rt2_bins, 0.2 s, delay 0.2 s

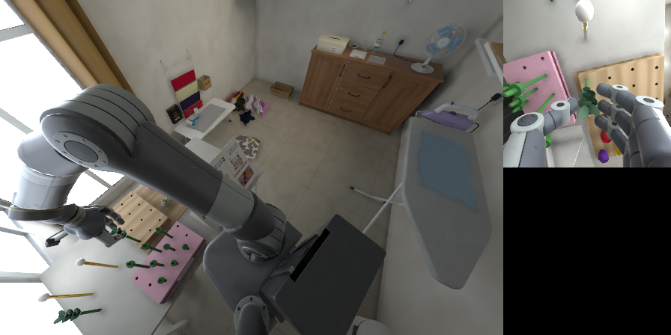R 485 370 1018, 1 0 -100, 100 -3 1, 32, tips 0 -27 175, 30 23 177, 0 28 178, -30 25 177. Base. Camera -9 106 1695, 41 -40 -82, -70 -71 0

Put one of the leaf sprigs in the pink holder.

0 122 120 162 128 128 127 227 128 128 128 128 128 128 128 128 128 128 128 128 128 128 128
